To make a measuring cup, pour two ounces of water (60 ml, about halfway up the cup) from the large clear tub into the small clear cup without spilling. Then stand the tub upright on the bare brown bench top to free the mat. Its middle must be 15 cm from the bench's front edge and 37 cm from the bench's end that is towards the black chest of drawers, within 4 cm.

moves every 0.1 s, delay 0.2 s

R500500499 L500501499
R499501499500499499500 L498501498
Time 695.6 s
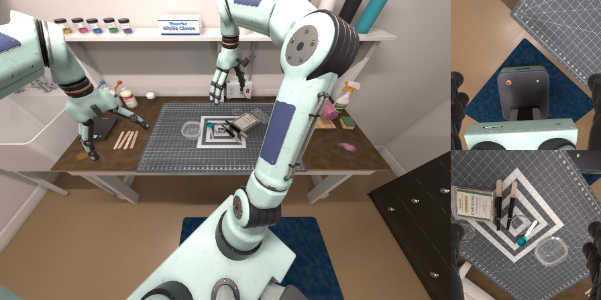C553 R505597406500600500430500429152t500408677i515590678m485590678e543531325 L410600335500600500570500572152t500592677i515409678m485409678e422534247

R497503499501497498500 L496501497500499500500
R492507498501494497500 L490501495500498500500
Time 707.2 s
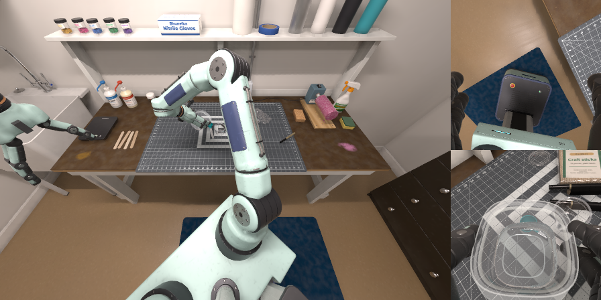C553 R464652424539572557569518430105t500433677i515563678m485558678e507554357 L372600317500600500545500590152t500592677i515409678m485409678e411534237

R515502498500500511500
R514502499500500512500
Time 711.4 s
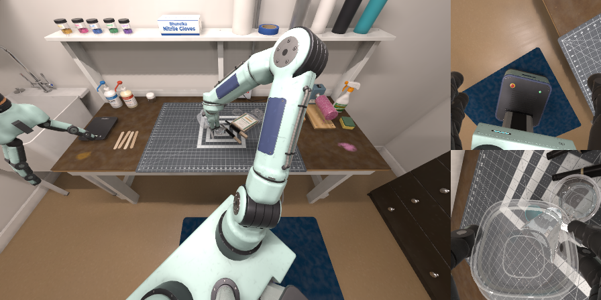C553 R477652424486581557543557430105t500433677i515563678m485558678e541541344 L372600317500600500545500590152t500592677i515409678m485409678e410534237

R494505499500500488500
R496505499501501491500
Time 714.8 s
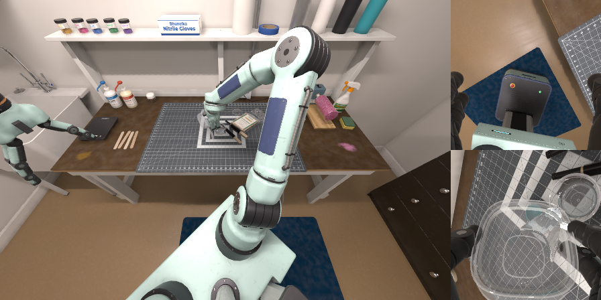C553 R477652424481580557539559430105t500433677i515563678m485558678e543540341 L372600317500600500545500590152t500592677i515409678m485409678e410534237

R497503499500500493500
R495504499500500490500
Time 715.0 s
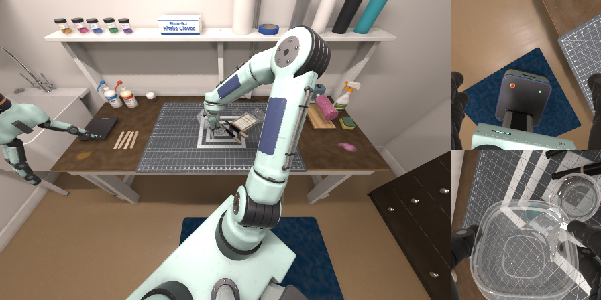C553 R477652424481580557539559430105t500433677i515563678m485558678e543540342 L372600317500600500545500590152t500592677i515409678m485409678e410534237

R494505499500500488500
R494506499500500487500
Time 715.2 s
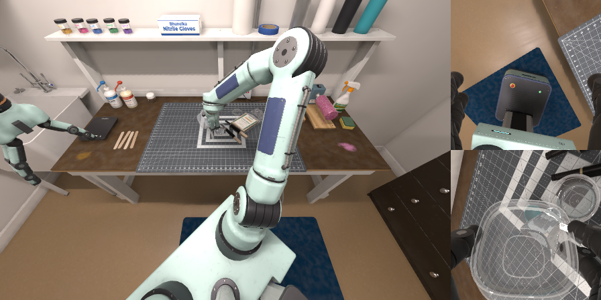C553 R477653424486581557543557430105t500433677i515563678m485558678e541541344 L372600317500600500545500590152t500592677i515409678m485409678e410534237

R495506499500500488500e487510514
R496505499501500491500
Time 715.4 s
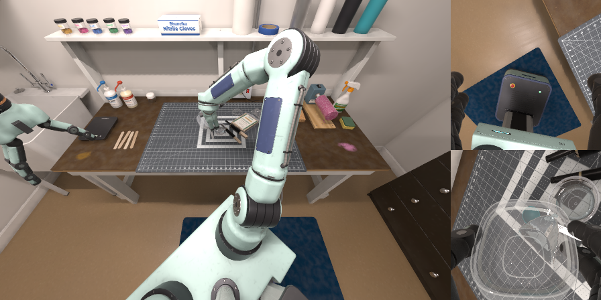C553 R475654424493582557548552430105t500433677i515563678m485558678e537543347 L372600317500600500544500590152t500592677i515409678m485409678e410534237

R497503499501501494500
R498501499500501496500
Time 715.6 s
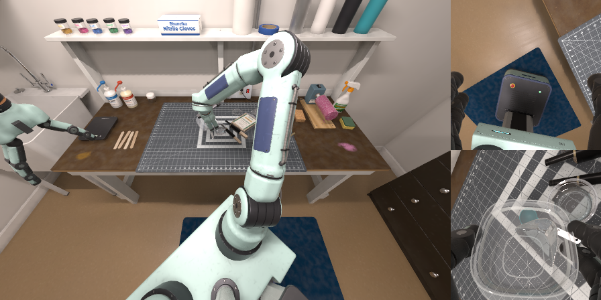C553 R475655424500582557553548430105t500433677i515563678m485558678e535545349 L372600317500600500544500590152t500592677i515409678m485409678e411534237

R500500499500500498500
hold
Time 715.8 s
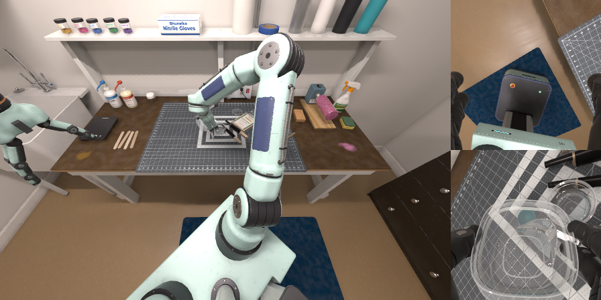C553 R474655424504582557554546430105t500433677i515563678m485558678e534545350 L372600317500600500545500590152t500592677i515409678m485409678e410534237

hold
hold
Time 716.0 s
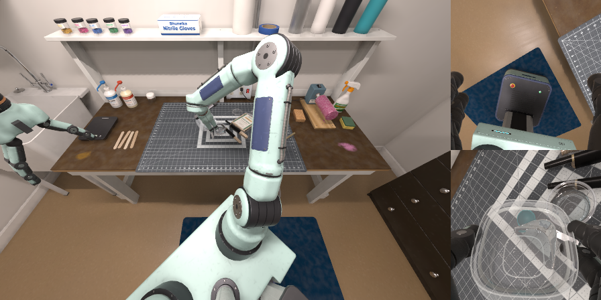C553 R474655424505582557555546430105t500433677i515563678m485558678e534545350 L372600317500600500545500590152t500592677i515409678m485409678e411534237

hold
hold
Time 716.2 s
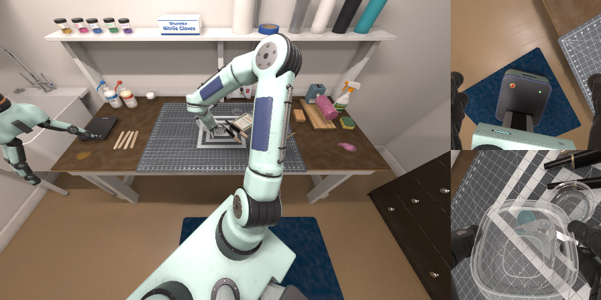C553 R474655424504582557555546430105t500433677i515563678m485558678e534545350 L372600317500600500545500590152t500592677i515409678m485409678e410534237

hold
hold
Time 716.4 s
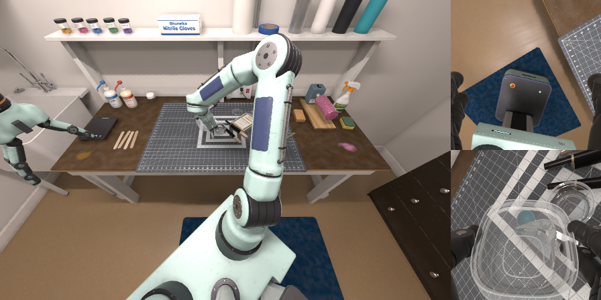C553 R474655424504582557555546430105t500433677i515563678m485558678e534545350 L372600317500600500544500590152t500592677i515409678m485409678e411534237

hold
hold
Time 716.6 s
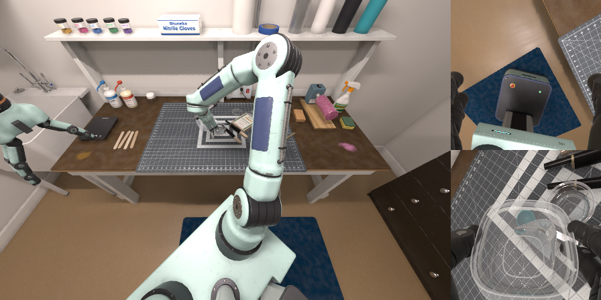C553 R474655424504582557555546430105t500433677i515563678m485558678e534545350 L372600317500600500544500590152t500592677i515409678m485409678e410534237

hold
R499500499500500499500
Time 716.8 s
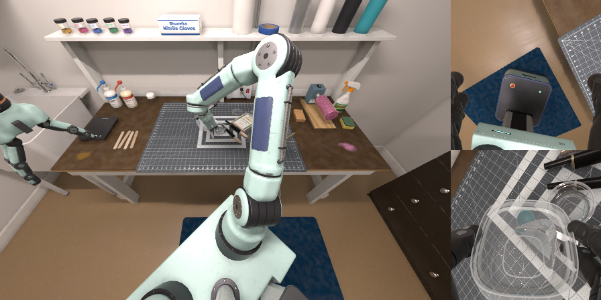C553 R474655424504582557555546430105t500433677i515563678m485558678e534545350 L372600317500600500545500590152t500592677i515409678m485409678e411534237

R498499499500500497500
R497497499500500494500
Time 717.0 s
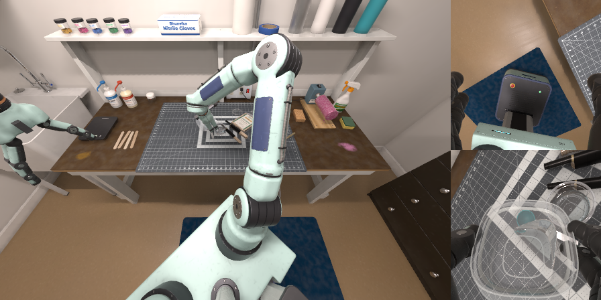C553 R474655424505582557555545430105t500433677i515563678m485558678e533545351 L372600317500600500545500590152t500592677i515409678m485409678e410534237

R496496499500500490500
R495494500501500487500
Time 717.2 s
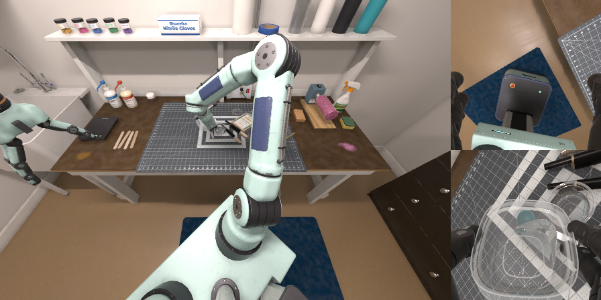C553 R474655424508582557557543430105t500433677i515563678m485558678e532546351 L372600317500600500545500590152t500592677i515409678m485409678e410534237

R496493499501500486500
R498493498500501486500
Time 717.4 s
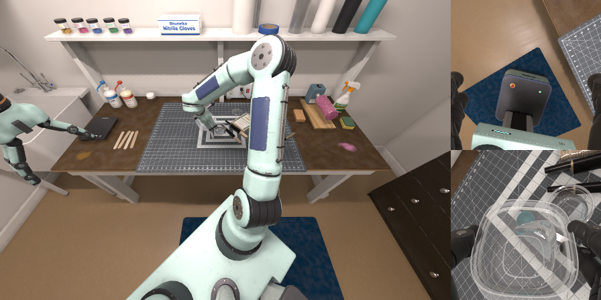C553 R473653424516581557561538430105t500433677i515563678m485558678e528547353 L372600317500600500545500590152t500592677i515409678m485409678e410534237

R500493498500501486500
R503494497500500485500
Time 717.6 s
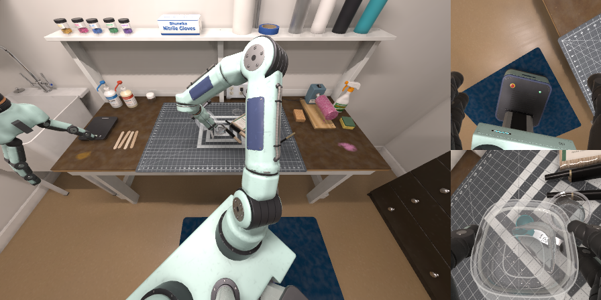C553 R473652424522579557563533430105t500433677i515563678m485558678e523548353 L372600317500600500544500590152t500592677i515409678m485409678e411534237

R506493497501500485500
R513493496501501485500
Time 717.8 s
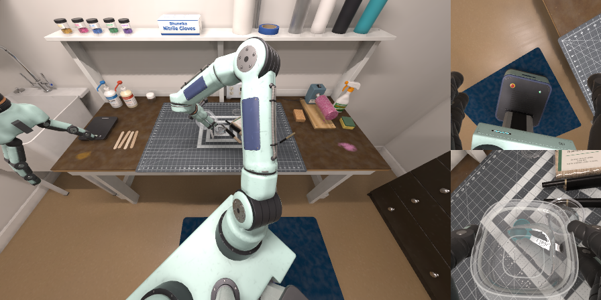C553 R473651424530576557566526430105t500433677i515563678m485558678e519548354 L372600317500600500545500590152t500592677i515409678m485409678e411534237

R522494494500502486500
R535497492500503489500
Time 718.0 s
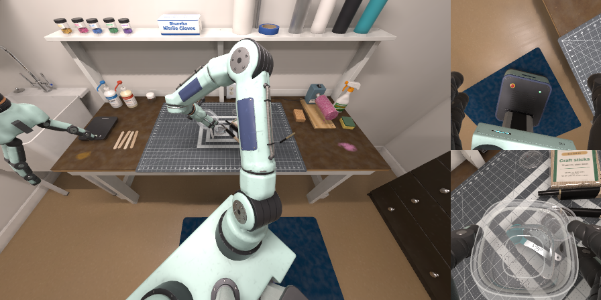C553 R475649423538572557569519430105t500433677i515563678m485558678e515549354 L372600317500600500545500590152t500592677i515409678m485409678e411534237

R547500491500504492500
R553501490500505496500e525490491
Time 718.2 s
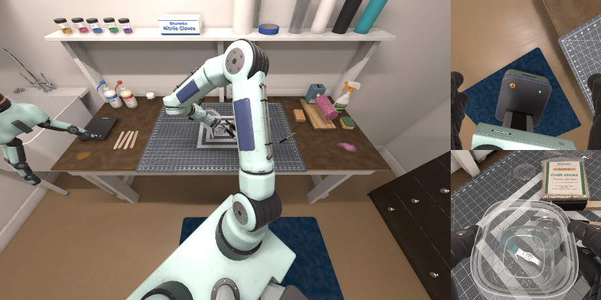C553 R484648421547568556569511429105t500433676i515563678m485558678e516548353 L372600317500600500545500590152t500592677i515409678m485409678e411534237

R554502490500505498500
R554502490500505498500
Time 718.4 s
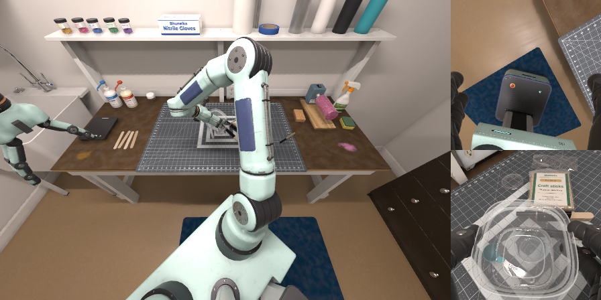C553 R495648420552566555567509426105t500433677i515563678m485558678e520546351 L372600317500600500545500590152t500592677i515409678m485409678e411534237

R553502490500505499500
R553503490499506499500
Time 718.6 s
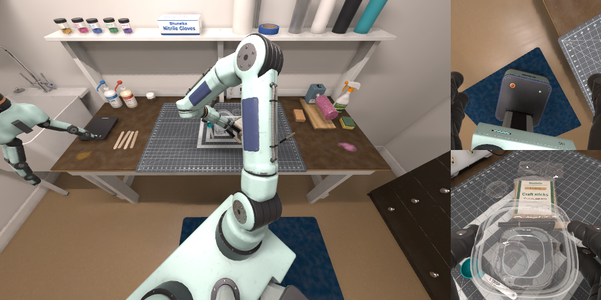C553 R504648418553565554565508425105t500433677i515563678m485558678e526543348 L372600317500600500545500590152t500592677i515409678m485409678e410534237

R554503490499506499500
R553503490500505499500
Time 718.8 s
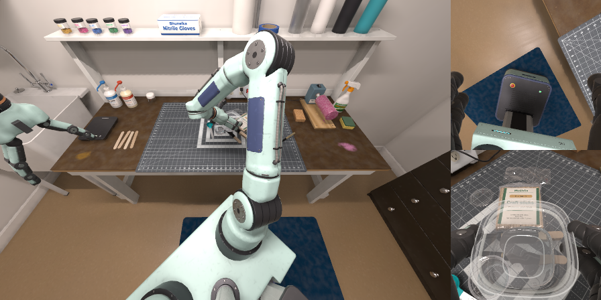C553 R515648416556565552563508422105t500433677i515563678m485558678e531541345 L372600317500600500544500590152t500592677i515409678m485409678e411534237

R553502490500505498500
R553502490499505498500
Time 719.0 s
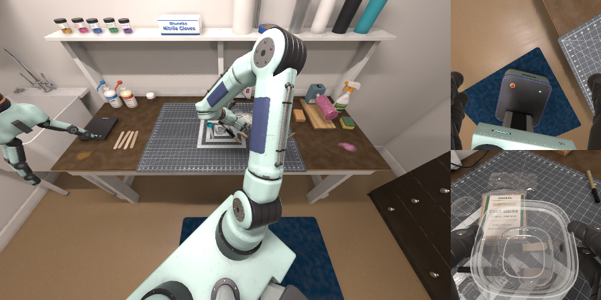C553 R530649414559565548559507419105t500433677i515563678m485558678e535539342 L372600317500600500544500590152t500592677i515409678m485409678e410534237

R553502490499505499500
R553502490500505499500
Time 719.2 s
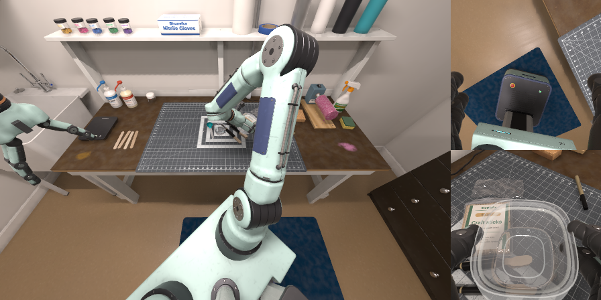C553 R538649413561564547556506418105t500433677i515563678m485558678e539538339 L372600317500600500545500590152t500592677i515409678m485409678e410534237

R554502490500506499500
R553502490500505499500
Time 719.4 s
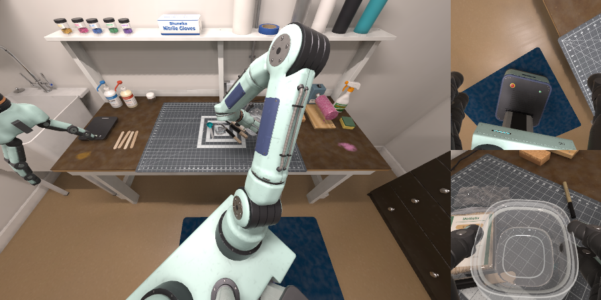C553 R550650411563564544553505416105t500433676i515563678m485558678e542536336 L372600317500600500545500590152t500592677i515409678m485409678e410534237

R553502490500505498500
R553503490500505498500
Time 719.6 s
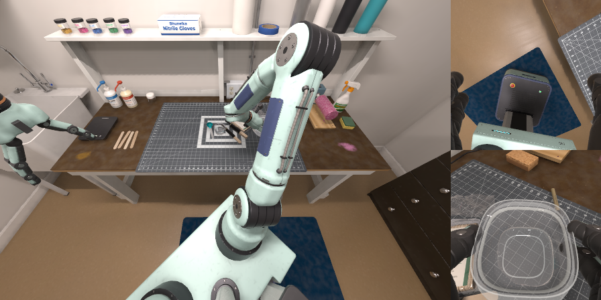C553 R565650408566564541549505413105t500433676i515563678m485558678e545535334 L372600317500600500545500590152t500592677i515409678m485409678e410534237

R553503490499505499500
R553502490500505499500
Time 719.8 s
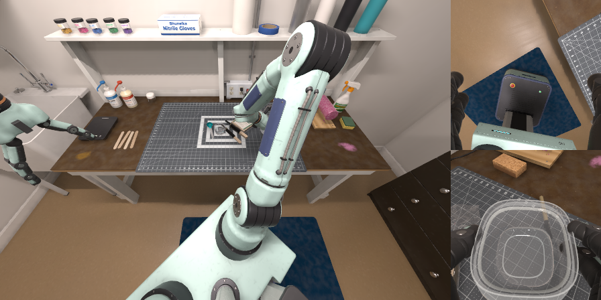C553 R573651407567563539547504412105t500433676i515563678m485558678e547535332 L372600317500600500545500590152t500592677i515409678m485409678e410534237

R552502490500505499500
R552502490500505499500
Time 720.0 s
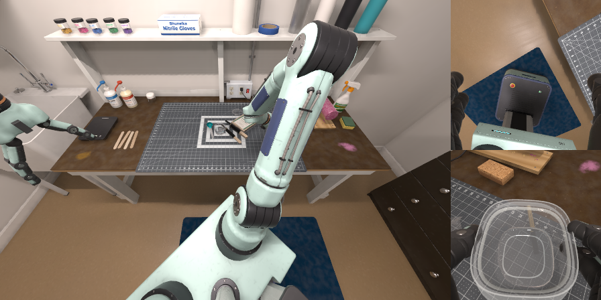C553 R585651405569563536544503410105t500433676i515563678m485558678e549535331 L372600317500600500545500590152t500592677i515409678m485409678e410534237

R553502490500505498500
R553502490500505498500
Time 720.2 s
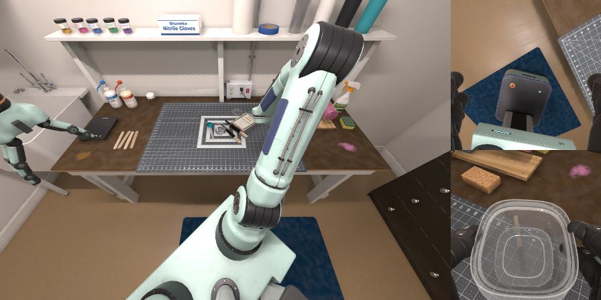C553 R597652403571562533540503408105t500433676i515563678m485558678e551535331 L372600317500600500545500590152t500592677i515409678m485409678e410534237

R553502490500505499500e512504501
R551503490500505499500
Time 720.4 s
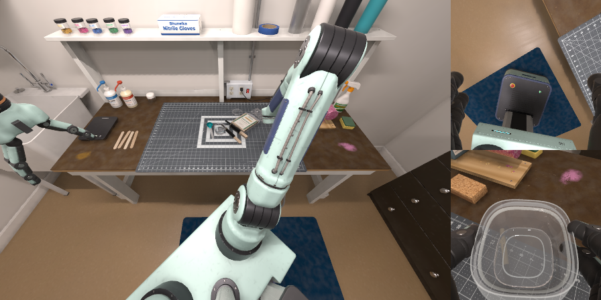C553 R611652401573561530536502407105t500433676i515563678m485558678e553536331 L372600317500600500545500590152t500592677i515409678m485409678e410534237

R548503490500504499500
R542507492500503499500
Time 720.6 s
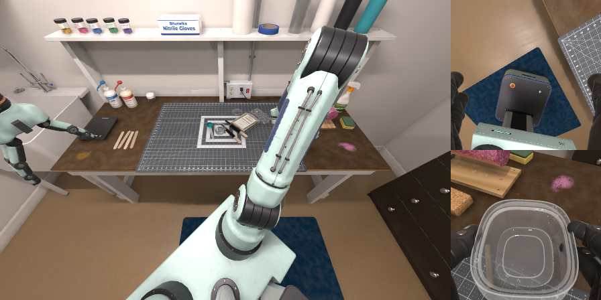C553 R620653399574561527533502406105t500433676i515563678m485558678e556538332 L372600317500600500545500590152t500592677i515409678m485409678e410534237

R536512493500503499500
R525520495500503499500
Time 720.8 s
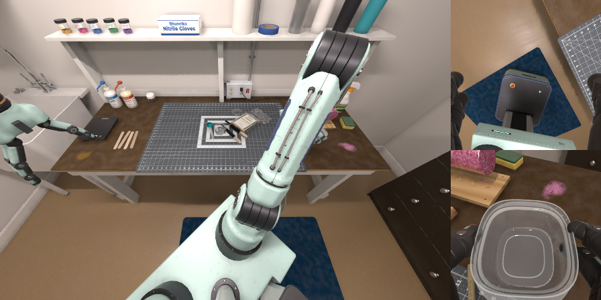C553 R630654398576560525530502405105t500433676i515563678m485558678e558540334 L372600317500600500545500590152t500592677i515409678m485409678e410534237

R516525496
R507526498
